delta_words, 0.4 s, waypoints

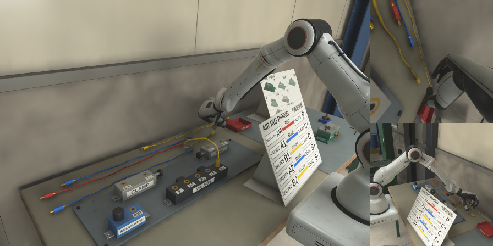R 189 561 1238, 43 74 52, -78 0 63, 17, tips 24 40 155, 24 94 156, 9 61 105, -14 57 94, -30 55 85. Base. Camera 627, 2 42 91, 100 -5 0

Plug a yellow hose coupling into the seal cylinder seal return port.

R left 3 down 67 away 11 ccw 1 close 1t500500500i500500500m500500500l500500500 B500500500
